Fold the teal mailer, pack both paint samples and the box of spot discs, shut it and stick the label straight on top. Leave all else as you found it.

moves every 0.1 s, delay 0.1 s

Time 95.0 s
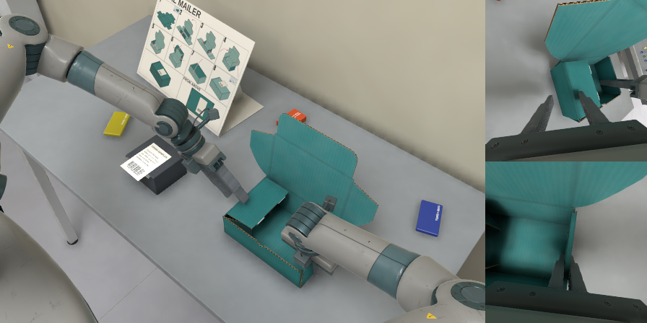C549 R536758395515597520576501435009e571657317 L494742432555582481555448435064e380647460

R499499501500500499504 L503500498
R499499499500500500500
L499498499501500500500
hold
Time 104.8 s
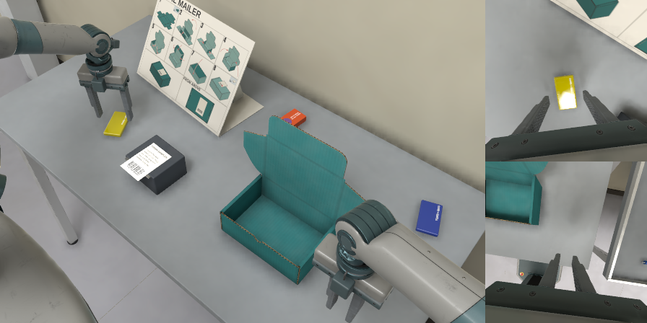C549 R541717350500600500577500436030e581633277 L398752517500600500599500484085e354644456

L501498499
L501498499
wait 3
L500509498
L500519498500500500494
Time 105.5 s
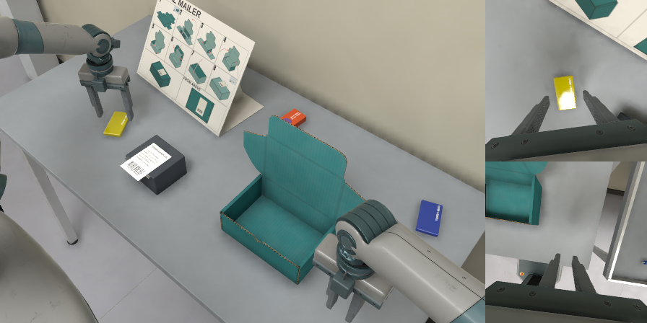C549 R541717350500600500577500436030e581633277 L398752518500600500599500484085e354644456

L499525498
L500523498
L499515499
hold
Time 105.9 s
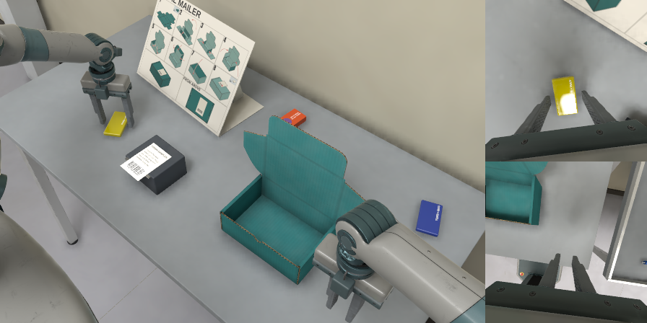C549 R541717350500600500577500436030e581633277 L398760517500600500599500484079e357648456

L500501499
L500499498500500500496
hold
L500499498500500500472
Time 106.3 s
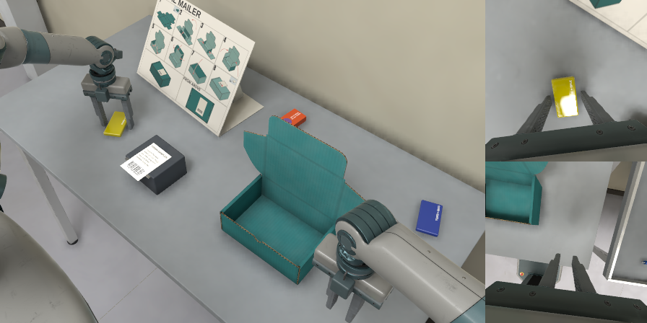C549 R541717350500600500577500436030e581633277 L398761517500600500599500484075e357649456

hold
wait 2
L500496499
L500480499e498487500
L500460499
